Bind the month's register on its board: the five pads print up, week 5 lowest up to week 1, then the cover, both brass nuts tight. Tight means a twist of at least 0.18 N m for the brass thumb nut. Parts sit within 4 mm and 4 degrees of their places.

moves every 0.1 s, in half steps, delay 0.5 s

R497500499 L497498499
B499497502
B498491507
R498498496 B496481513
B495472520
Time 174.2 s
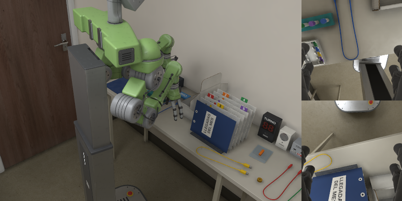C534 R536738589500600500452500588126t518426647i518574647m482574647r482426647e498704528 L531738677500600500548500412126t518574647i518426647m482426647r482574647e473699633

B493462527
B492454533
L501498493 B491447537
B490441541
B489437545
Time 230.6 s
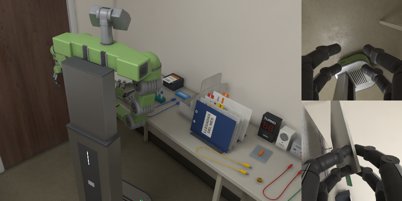C534 R458776725513481597511403479000t518493646i518508646m482507647r482493645e487764600 L354774719500600500587500550033t518525647i518475647m482475647r482525647e398729658

R502506495
R501508497
R499512498
R499514498500500500500
R501514497493500499500
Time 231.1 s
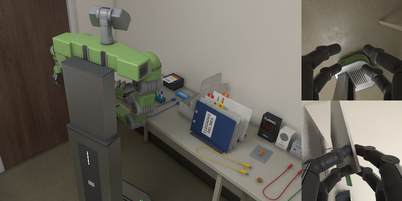C534 R458776725512481597511403479000t518493646i518508646m482507647r482493645e487764600 L354774719500600500587500550033t518525647i518475647m482475647r482525647e398729658

R502514495487498500500
R500514496482498500500
R500512496478498501500
R498512496477496502500
R498512496478496501500
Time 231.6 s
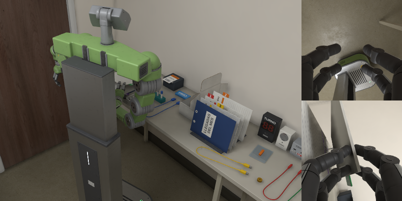C534 R458780725512481598510403480000t518493646i518508646m482507647r482493645e487764601 L354774719500600500587500550033t518525647i518475647m482475647r482525647e398729658

R499508498485498500500
R501504497489498501500
R501502497
R501500497498500501500i500462469m500461468r500532481
hold
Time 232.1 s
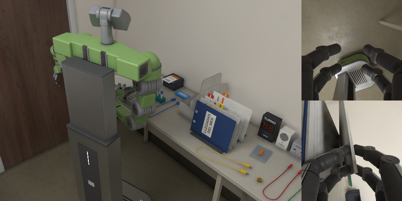C534 R458785725509500600511401499000t518492646i518507646m482506646r482492646e489765597 L354774719500600500587500550033t518525647i518475647m482475647r482525647e398729658

hold
R501498497496500500500t500517492i500469479m500469478r500525487
R501500497491500500500t500506497i500488494m500488494r500509496
R501502497486498502500t500499500i500501500m500501500r500500501
R500504496479498503500t500499500i500501500m500501500r500499500
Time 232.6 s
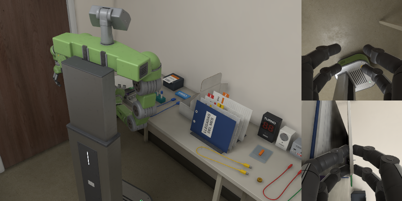C534 R458787725508507599511401506000t518492647i518506645m482506646r482492646e489765596 L354774719500600500587500550033t518525647i518475647m482475647r482525647e398729658

R500504496473498504500t500499500i500502500m500502500r500499500
R498506496470496503500t500499499i500502499m500501499r500499499
R498508496470496503500t500497499i500504499m500503499r500497499
R497506495470496503500t500497499i500503500r500497499
R498506492472496502500m500502500r500497499
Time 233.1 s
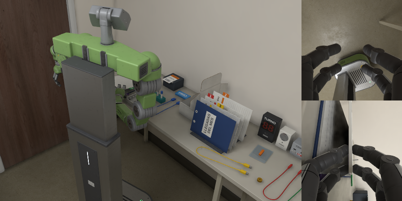C534 R458787725508515599512402514002t518490647i518508646m482508646r482490647e490764596 L354774719500600500587500550033t518525647i518475647m482475647r482525647e398729658

R498508486475496503500
R497506475481498502500
R497504466t500501500r500496501
R497498460496500502500t500501500i500501501m500501501r500497501
R496494458t500504499i500496499m500496499r500505499
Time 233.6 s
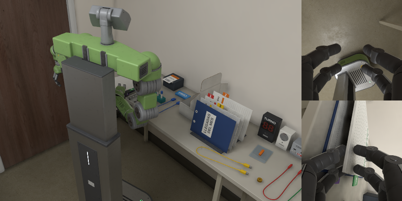C534 R458790724505537593513408536009t518486647i518511645m482510645r482487646e490761597 L354774719500600500587500550033t518525647i518475647m482475647r482525647e398729658

R496482462t501500500i500502501m500503501r500501501
R497472470r500501501
R497458479t500498501i500504501
R498452486
R498456492
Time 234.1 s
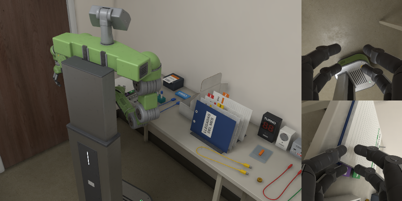C534 R457791717502550587513414549010t518486646i518512646m482512646r482484646e491760593 L354774719500600500587500550033t518525647i518475647m482475647r482525647e398729658

R502472495
R501484497
hold
R501498497
hold
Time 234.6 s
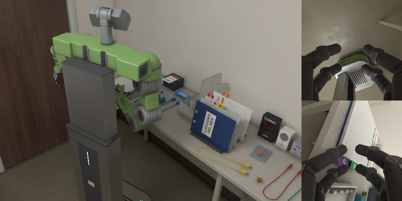C534 R456783711502550587514414549013t518485647i518514646m482514646r482486647e493760590 L354774719500600500587500550033t518525647i518475647m482475647r482525647e398729658

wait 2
B499498500
B496494500
B491487500
B485479500
B480471500
B476465500
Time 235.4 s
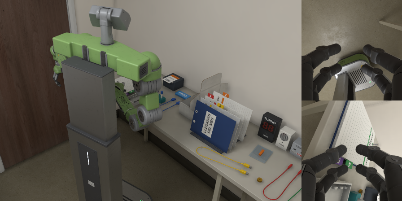C534 R456780711502550587514414549013t518485647i518514646m482514646r482486647e493759590 L354774719500600500587500550033t518525647i518475647m482475647r482525647e398729658

B472459500
B468454501
B465450501
B462446500
B460443500
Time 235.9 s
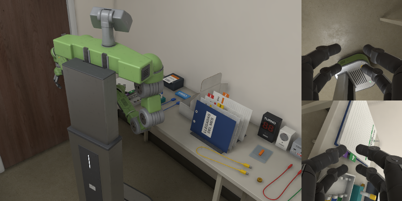C534 R460780700502550587514414549013t518485647i518514646m482514646r482486647e498759576 L358774708500600500587500550033t518525647i518475647m482475647r482525647e404729645

B459440500
B458438501
B458438501
B458439501
B459441500
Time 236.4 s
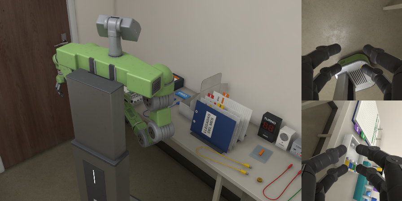C534 R471780672502550587513414549013t518485647i518514646m482514646r482486647e509759547 L369774680500600500587500550033t518525647i518475647m482475647r482525647e415729615

B460442500
B462446500
B465450500
B469455500
B472459500
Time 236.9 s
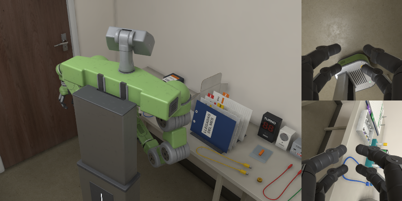C534 R485780636502550587513414549013t518485647i518514646m482514646r482486647e523759512 L383774644500600500586500550033t518525647i518475647m482475647r482525647e429729580

B476466501
B481473500
B486480500
B491487500
B496494501
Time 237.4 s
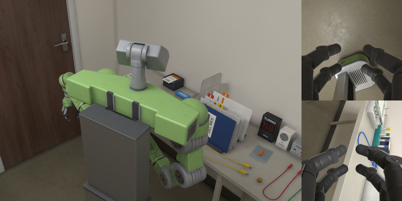C534 R497780606502550587513414549013t518485647i518514646m482514646r482486647e534759484 L395774614500600500586500550033t518525647i518475647m482475647r482525647e440730552

hold
hold
hold
hold
hold
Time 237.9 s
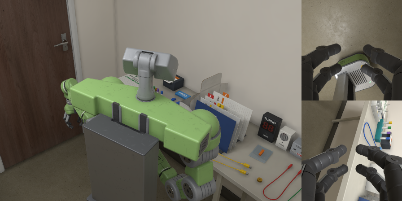C534 R502780593502550587513414549013t518485647i518514646m482514646r482486647e539759473 L400773601500600500586500550033t518525647i518475647m482475647r482525647e444730541

hold
hold
hold
R506494499501498497500
R516484497502494495500
